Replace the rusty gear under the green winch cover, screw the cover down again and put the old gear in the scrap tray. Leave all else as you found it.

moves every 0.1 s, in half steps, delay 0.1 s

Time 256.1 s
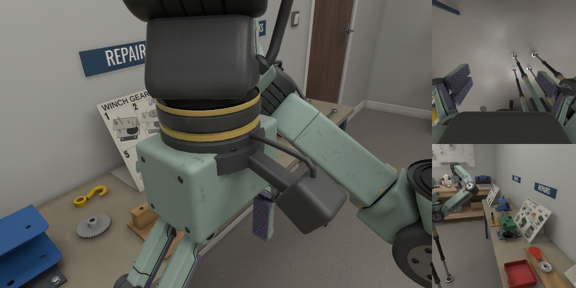C528 R499553294500600500567500575120e517536371

hold
B503498500
B510492500
B520485500
B530477499
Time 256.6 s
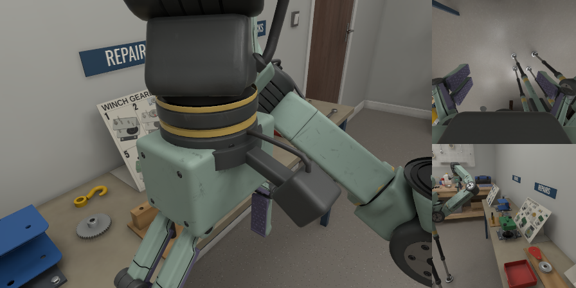C528 R498553297500600500567500575120e517535373

B539471499
B546465499
B551461499
B554459499
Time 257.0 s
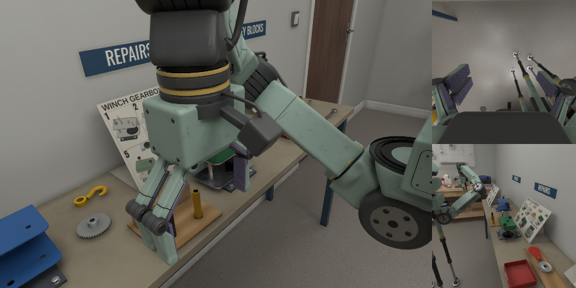C528 R494553318500600500567500574120e513535392

B553459499
B551461499
B547464499
B542468500
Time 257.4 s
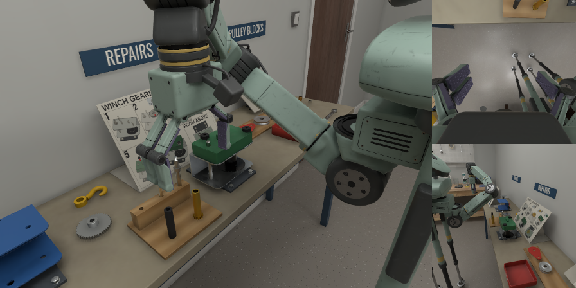C528 R489553346500600500567500574120e508536420

B534474500
B526480500
B516488499
hold
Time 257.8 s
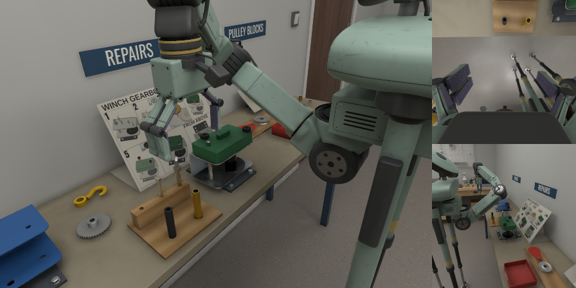C528 R486553363500600499567500574120e505536439

hold
hold
hold
hold
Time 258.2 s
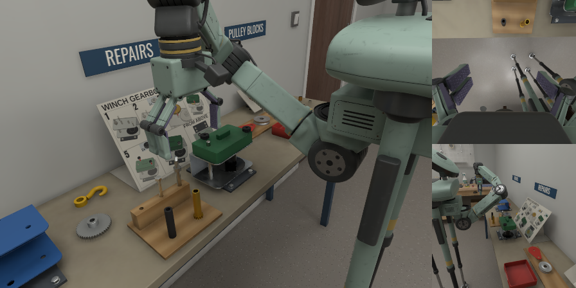C528 R486553363500600500567500574120e505536440

hold
hold
R501506525500518500460
R503512554500540500460
R505516582500566500460
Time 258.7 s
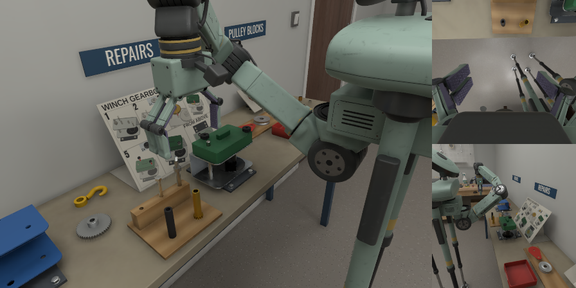C528 R486554365500600500570500571119e506536442

R505518596500586500460
R507520603500600500460
R507520603500608500460
R507518597500610500460
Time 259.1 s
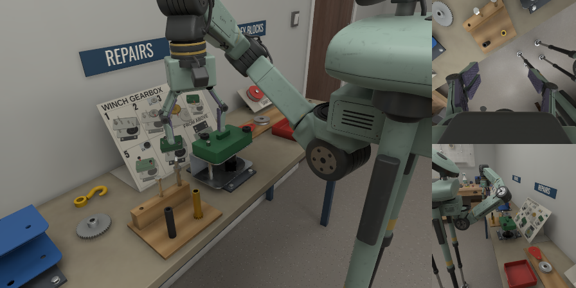C528 R487558384500600500598500521090e521535458

R505518590500608500460e585502546
R505518588501606499465e574506537
R503518589501608499500e580502531
R506518589500610500500e575506527
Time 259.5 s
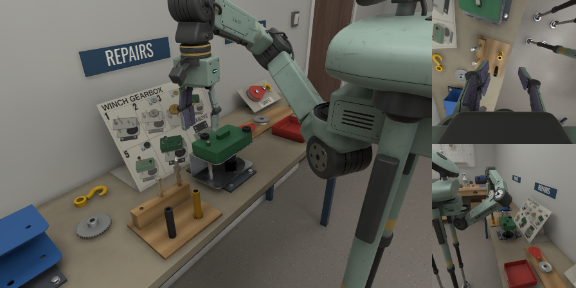C528 R488562403500600500584500446053e540534469

R506518586500608500500e573504520
R505518590500610500500e565512521
R505518593501610499500e566506513
R505520596501610499500e567502509
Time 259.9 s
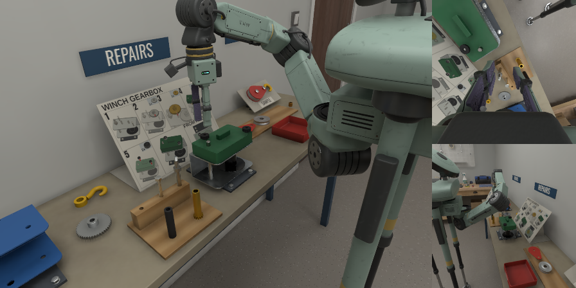C528 R489565422500600499520499402036e556536474

R507520597503606500500e559510510
R506518592501592501500e550510507
R505518588501580501500e547500499
R504514573501560499500
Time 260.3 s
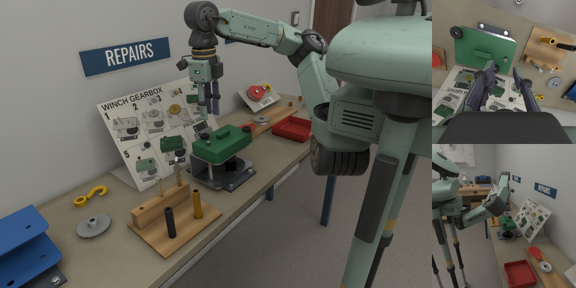C528 R490570442500600499448499415036e568538476

R504510555501542499500
R502506531501522501500
hold
hold
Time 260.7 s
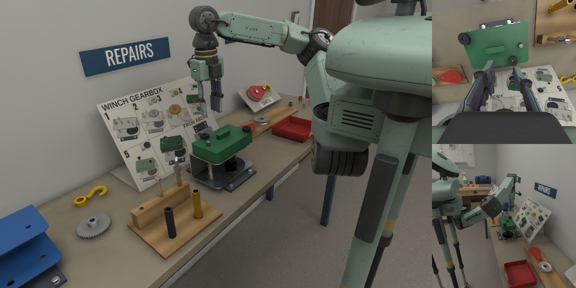C528 R491572454500600500423500437036e574537475

hold
hold
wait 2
R499500499
hold
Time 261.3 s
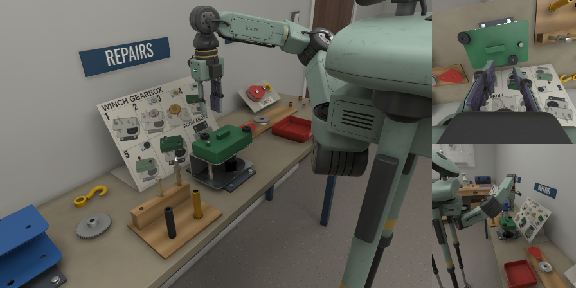C528 R491572454500600500423500437036e575537475

hold
hold
R487514491500502500500e479516511
R473532482e460532521
R471554479499502499500e463534520
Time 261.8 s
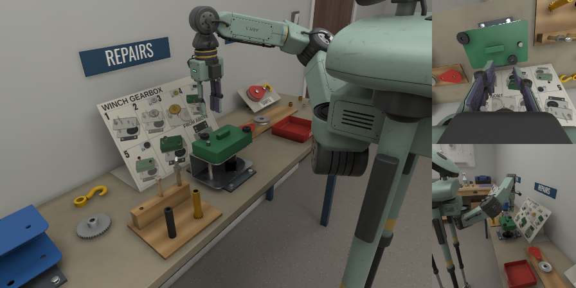C528 R490573453499600500422500437036e573538476

R478566483500504500500e478528515
R488564489
R497554497
R500542500
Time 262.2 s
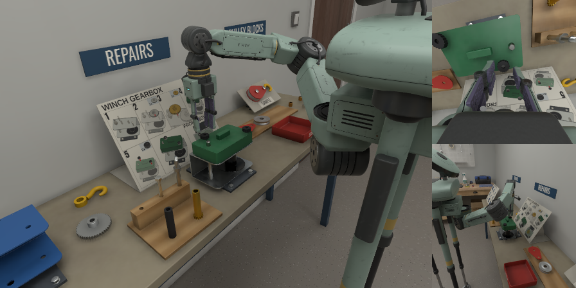C528 R485585450500600500421500439036e567544480

R500528500
R500514500
hold
hold
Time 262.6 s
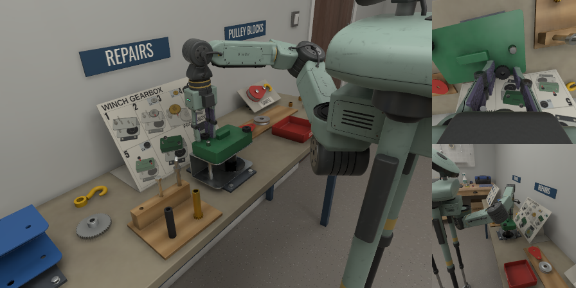C528 R485592450500600500421500439036e568547481

R501500501500498500481
R500500503
R500500503500498500500
R500500500500490500500
R499500499500456500500
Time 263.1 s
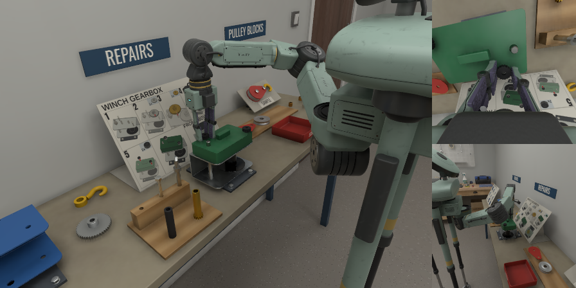C528 R485592450500600500422500438027e568547481

R499500499500418500500
R500498500500398500500
R500498500500394500500e491522508
R499498499500394500500e493514505
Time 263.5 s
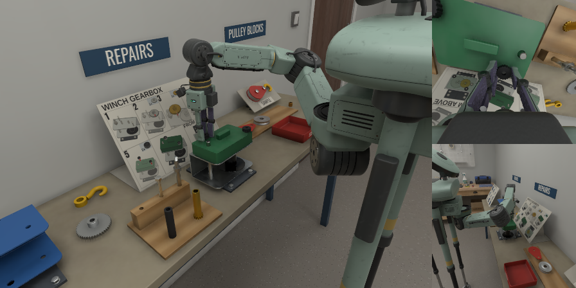C528 R485592450500600500452500413026e566553483

R499500499500394500500e497500500
R500498500500396500500e497500500
R499498501500394500500e501494499
R499498501500394500500e497502500
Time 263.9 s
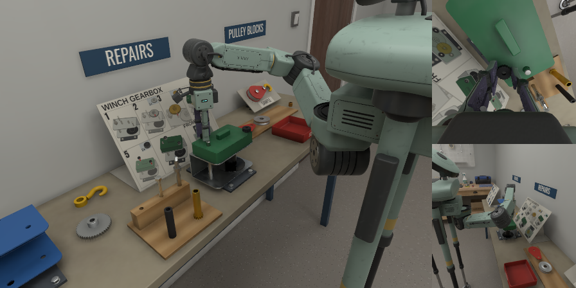C528 R485592450500600500534500406026e565554484

R497498500500394500506e499498499
R497498500500394500500e496506502
R497498500500396500500e497500500
R497498500500394500500e500492497
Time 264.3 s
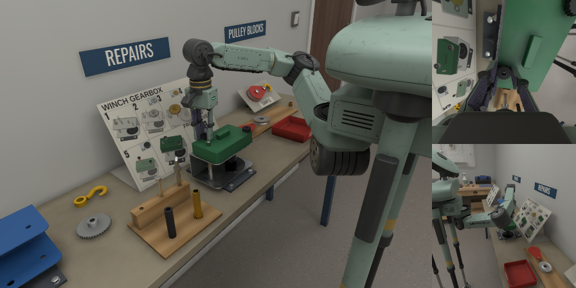C528 R485592450500600500585500448026e565555484

R497500500500394500500e499496499
R497498500500394500500e499498499
R497498500500394500500e494502500
R497498500500394500500e500492497
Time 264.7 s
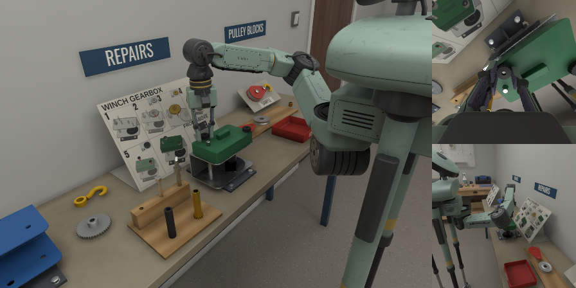C528 R485592450500600500595500530027e565555484

R497498500500394500500e494502500
R497498500500398500500e499498499
R497498500500394500500e493506502
R497498500500394500500e490516505
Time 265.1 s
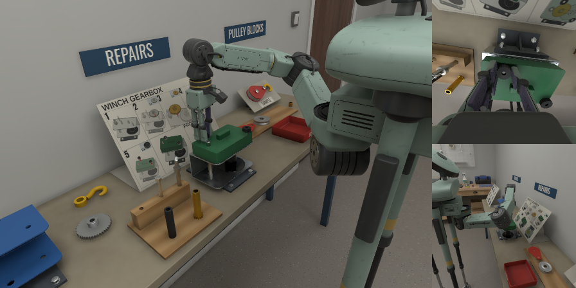C528 R485592450500600500549500587027e565555484

R497498500500402500500e496506502
R497498500500436500500
hold
hold
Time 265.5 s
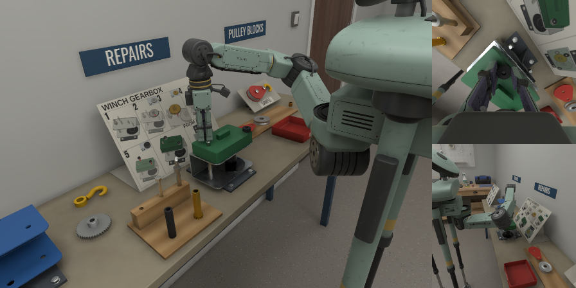C528 R485592450501600500486500599027e564556484

hold
R500500500500500500500
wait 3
R499500499500504500510
R499500499501512501509
R499500499501546501500
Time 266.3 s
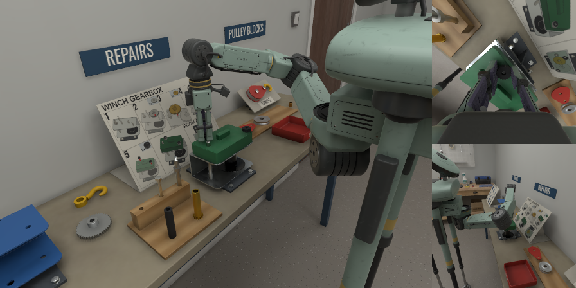C528 R485592450501600500484500599027e564556484

R500500500500582500500
R500498500500600500500e522452482
R500498500500606500500
R500500500500606500500e512476489
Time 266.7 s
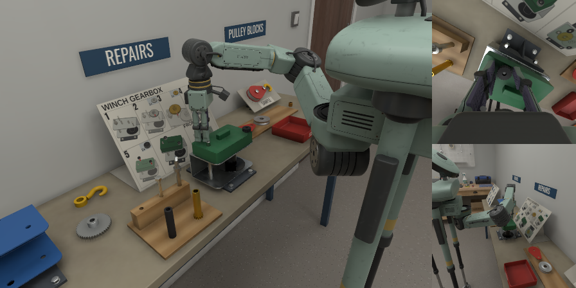C528 R485592450500600500524500597036e567550482

R501500501499604501500e507494498
R500500500499606501500e503504503
R500498500500606500500e503494497
R500500500500604500500e501498499
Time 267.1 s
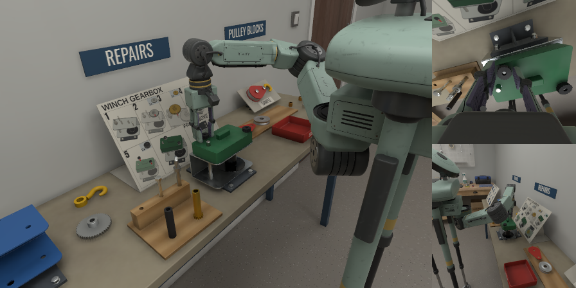C528 R485591450500600500589500545036e569546481

R500500500500604500500e500502500
R501500499500606500500e500498500
R500500500500604500500e499504501
R500500500500604500500e500500500
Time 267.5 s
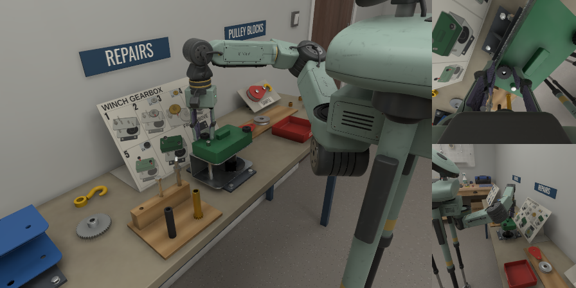C528 R485592450500600500596500471036e569546480

R500502500500606500500e499504501
R500500500500604500500e499502501
R500500500500606500500e500500500
R500500500500606500500e499504501
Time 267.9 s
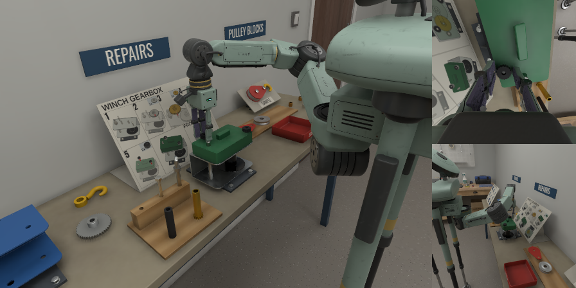C528 R485592450500600500558500419036e569546481

R500500500500606500500e500500500
R500500500500606500500e499502501
R500500500501604499500e501492496
R500500500500602500500e500496497
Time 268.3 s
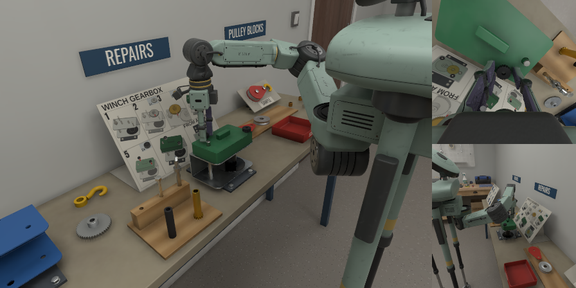C528 R485592450500600500476500403036e569546481

R500500500500598500487e501496499
R500500500500564500500e500500500
R500500500500522500500
R500500500500464500500
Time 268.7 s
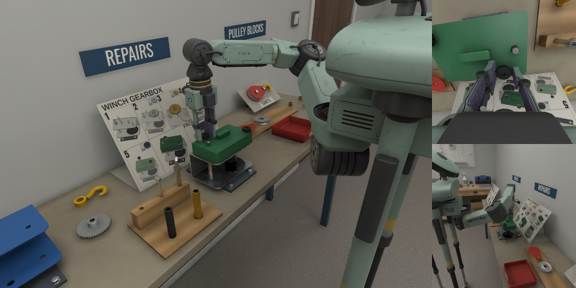C528 R485592450500600500423500436028e569546480

R499498499500420500500
R499498499500396500500
R499498499500392500500
R499498499500392500500e492520509
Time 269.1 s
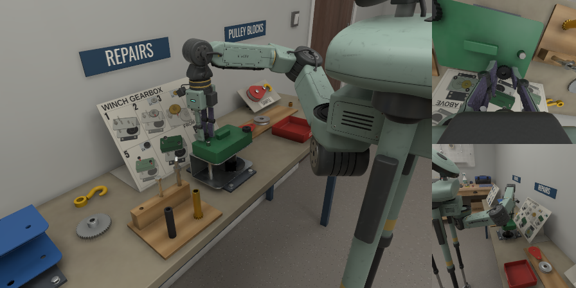C528 R485592450500600500449500414027e566552483

R499498499499392501500e503498500
R499498499499392501500e503498500
R499498499500392500500e500502500
R499498499500392500500e499504501
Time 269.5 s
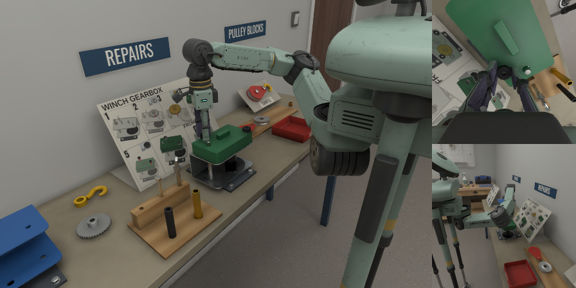C528 R485592450500600500532500405027e565554484

R499498499500394500500e504494498
R499498499500392500500e499504501
R499498499499392499500e500500500
R499498499499394499500e500498500
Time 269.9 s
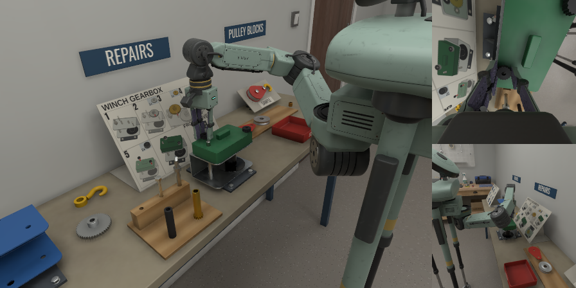C528 R485592450500600501589500454026e565554484

R499498499499394499500e501494499
R499498499500392500500e496504502
R499498499500394500500e497502500
R499498499499394499500e501494499
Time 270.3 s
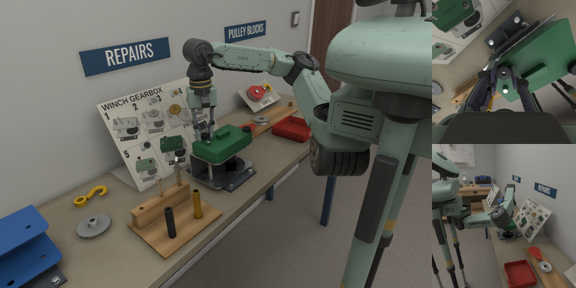C528 R485592450500600500598500520026e565555484

R499498499499394499500e499496499
R499498499500394500500e500498500
R500498497500394500500e496504502
R500498497500394500500
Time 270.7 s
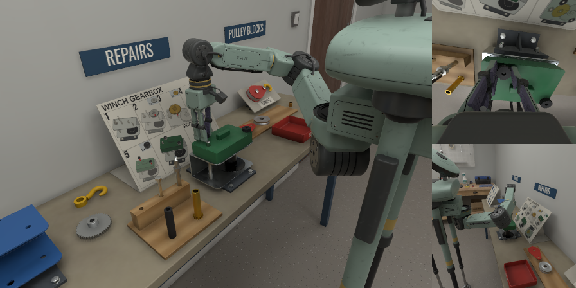C528 R485592450500600500557500582026e565554484

R500498497500400500500e489522506
R499498499500434500500
hold
hold
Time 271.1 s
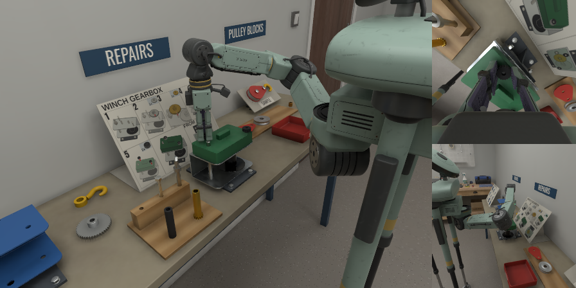C528 R485591450500600500487500599026e564558485

hold
R500500497500502500510
R500500497500510500509
R500498500500550500500e512472492
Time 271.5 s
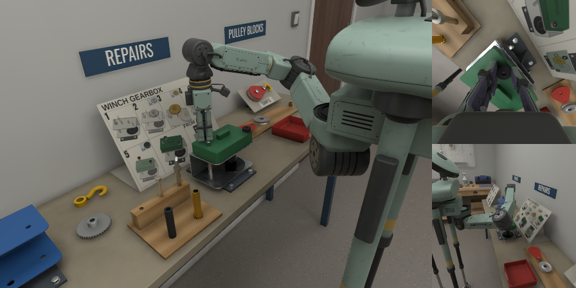C528 R485591450500600500485500599027e563558485

R501498501500590500500
R500500500500612500500
R500500500500616500500e523446477
R500500500499616501500e516468485
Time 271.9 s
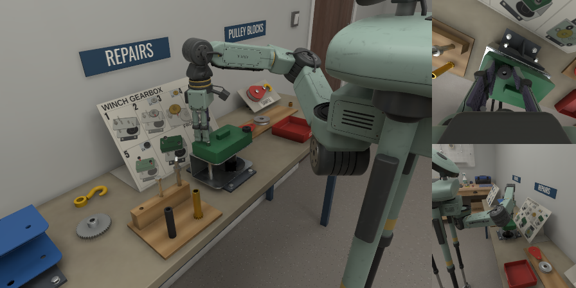C528 R485591450500600500528500596036e566551482

R500498500499618501500e509484492
R500500500500616500500e503498500
R500500500500614500500e500500500
R500500500500616500500e499504501
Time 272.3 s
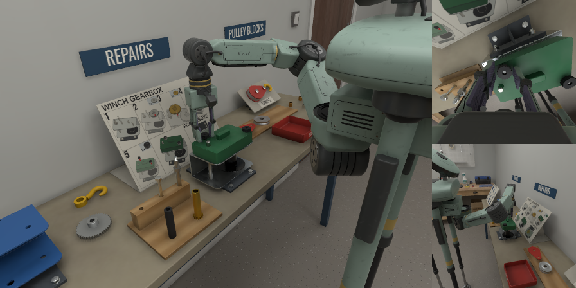C528 R485591450500600500594500534036e569546480

R500500500500614500500e499504501
R500500500500614500500e499502501
R500500500500614500500e503494497
R500500500500616500500e501498499
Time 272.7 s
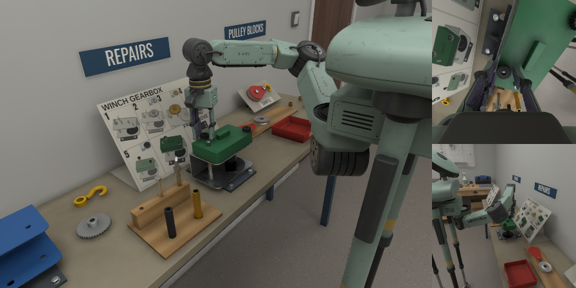C528 R485591450500600500588500453036e568546481

R500500500500616500500e497506503
R500500500500616500500e500500500
R500500500501616501500e500502500
R500500500501614501500e503496497
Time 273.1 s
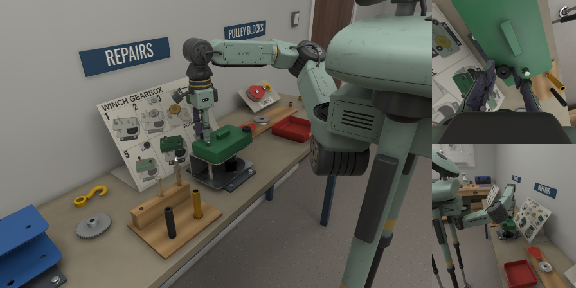C528 R485591450500600499524499403036e569546480

R500500500500614500500e500498500
R500500500500618500500e497506503
R500500500500608500487e500496497
R500500500500570500500
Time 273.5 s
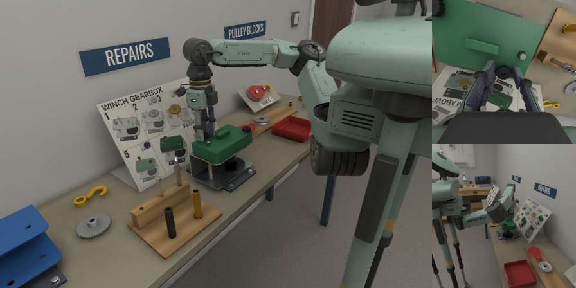C528 R485591450500600500445500417036e569546480

R500500500500522500500
R500500500500464500500
R499500499500420500500
R499500499500398500500
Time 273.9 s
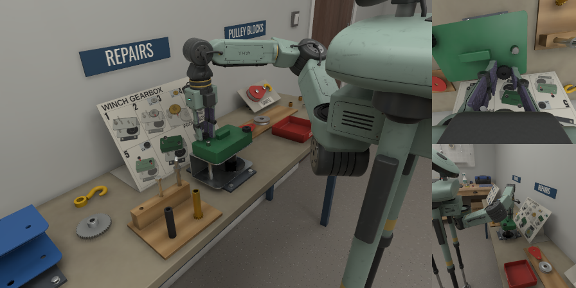C528 R485591450500600500424500435027e569546480

R499500499500394500500
R499500499500392500500e488526511
R499500499499392499500e493518507
R499500499499394499500e499502501
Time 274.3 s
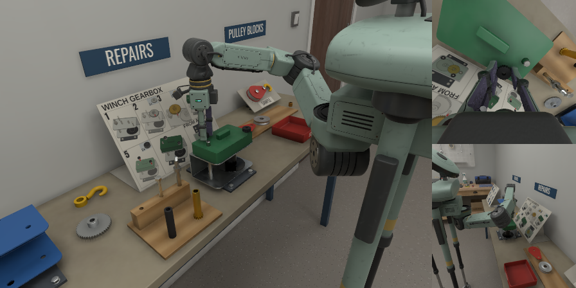C528 R485591450500600500496500400027e565554484

R499500499500394500500e500502500
R499500499499394501500e504496498
R499500499499392501500e499506501
R499500499500394500500e499502501
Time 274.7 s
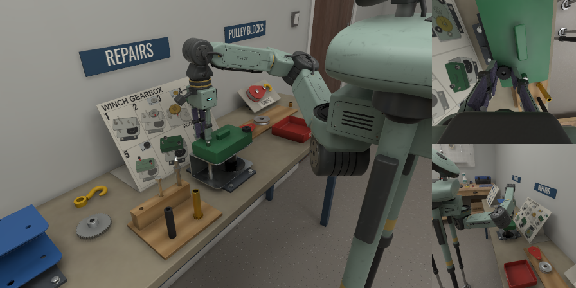C528 R485591450500600500566500425027e565554484

R499500499499394499500e501496499
R499500499499392499500e500498500
R499500499499394499500e500500500
R499500499500394500500e499504501
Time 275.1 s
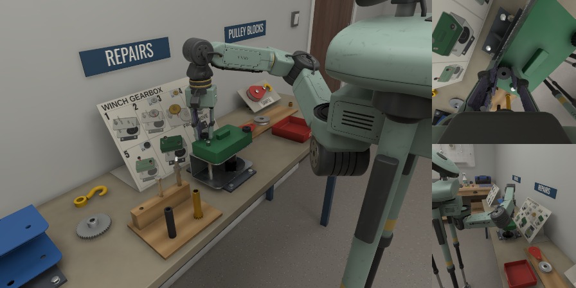C528 R485591450500600500600500491027e565554484

R499500499500392500500e500494497
R499500499499392499500e496504502
R499500499499392499500e499498499
R499500499500394500500e500500500
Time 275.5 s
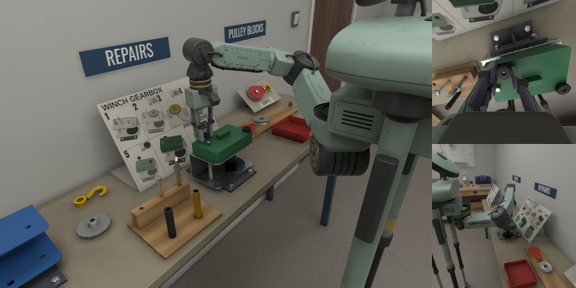C528 R485591450500600500584500555026e565555484

R500500497500396500500e501496499
R499500499500396500500e493512505
R500500497500402500500
R499500499500434500500
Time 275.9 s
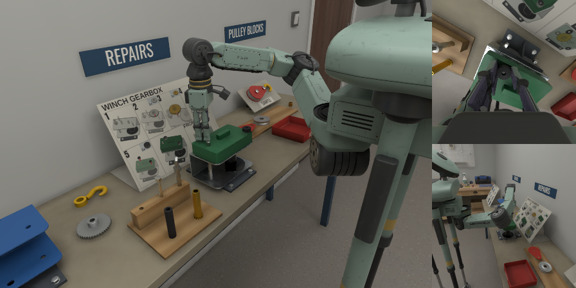C528 R485591450500600500523500597027e565555484

hold
hold
hold
R500500497500502500510
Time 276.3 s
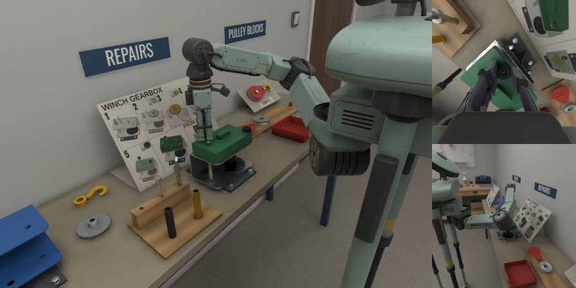C528 R485591450500600500484500599026e563559485

R500500497500510500509
R500500500500546500500
R501500501500584500500
R500500500500602500500e523450483
